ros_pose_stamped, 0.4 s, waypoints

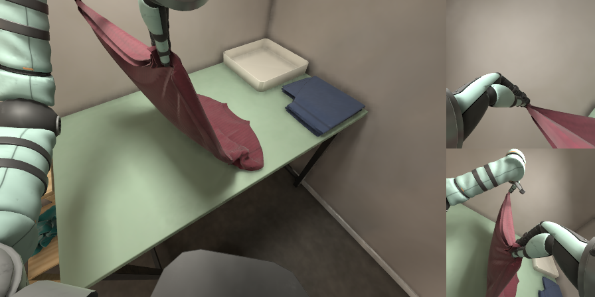R 378 144 418, 12 24 -96, 89 41 21, 0, tips 11 34 106, 19 44 106, 6 47 107. L 637 461 418, 37 30 -88, -77 -43 -47, 0, tips 10 -40 104, 18 -38 104, 3 -43 107. Base. Camera 140 20 541, 58 10 -81, 15 -99 -2
right_pose: {position: {x: 0.3785, y: 0.1442, z: 0.4184}, orientation: {x: -0.527, y: -0.839, z: -0.134, w: 0.011}}
right_gripper: {position: 0.0000}
right_thumb: {thumb_x: 0.0112, thumb_y: 0.0336, thumb_z: 0.1058}
right_index: {index_x: 0.0187, index_y: 0.0444, index_z: 0.1061}
right_middle: {middle_x: 0.0060, middle_y: 0.0466, middle_z: 0.1068}
left_pose: {position: {x: 0.6370, y: 0.4612, z: 0.4184}, orientation: {x: -0.840, y: 0.485, z: -0.089, w: 0.228}}
left_gripper: {position: 0.0000}
left_thumb: {thumb_x: 0.0098, thumb_y: -0.0400, thumb_z: 0.1042}
left_index: {index_x: 0.0180, index_y: -0.0379, index_z: 0.1040}
left_middle: {middle_x: 0.0034, middle_y: -0.0429, middle_z: 0.1070}
base: {forward: 0.0000, left: 0.0000, turn_left: 0.000}

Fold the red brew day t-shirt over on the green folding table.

right_pose: {position: {x: 0.3844, y: 0.1398, z: 0.4169}, orientation: {x: -0.528, y: -0.839, z: -0.134, w: 0.015}}
right_thumb: {thumb_x: 0.0172, thumb_y: 0.0716, thumb_z: 0.0862}
right_index: {index_x: 0.0150, index_y: 0.0209, index_z: 0.0931}
right_middle: {middle_x: 0.0040, middle_y: 0.0314, middle_z: 0.0985}
left_pose: {position: {x: 0.6432, y: 0.4568, z: 0.4164}, orientation: {x: -0.840, y: 0.485, z: -0.086, w: 0.228}}
left_gripper: {position: 0.0003}
left_thumb: {thumb_x: 0.0169, thumb_y: -0.0723, thumb_z: 0.0860}
left_index: {index_x: 0.0144, index_y: -0.0194, index_z: 0.0932}
left_middle: {middle_x: 0.0044, middle_y: -0.0290, middle_z: 0.0987}
base: {forward: 0.0004, left: -0.0001, turn_left: 0.000}
